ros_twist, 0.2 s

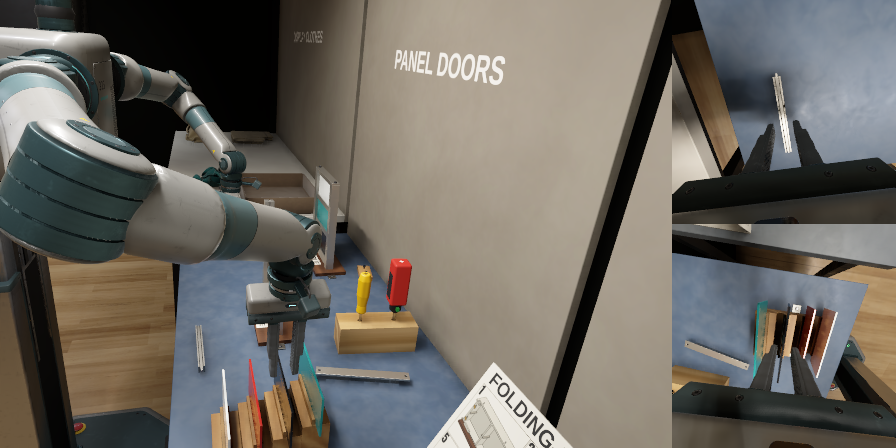R 441 -398 154, 0 12 -99, -100 -1 -1, 26. L 385 435 49, -6 0 -100, 1 -100 0, 34. Base. Camera 318 -1051 676, 27 90 -35, 96 -26 8

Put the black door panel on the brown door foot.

right_twist: {linear: {x: 0.005, y: 0.005, z: -0.059}, angular: {x: -0.01, y: 0.02, z: 0.02}}
right_gripper: {position: 0.026}
left_twist: {linear: {x: 0.000, y: 0.000, z: 0.000}, angular: {x: 0.00, y: 0.00, z: 0.00}}
left_gripper: {position: 0.034}
cmd_vel: {linear: {x: 0.000, y: 0.000}, angular: {z: 0.00}}
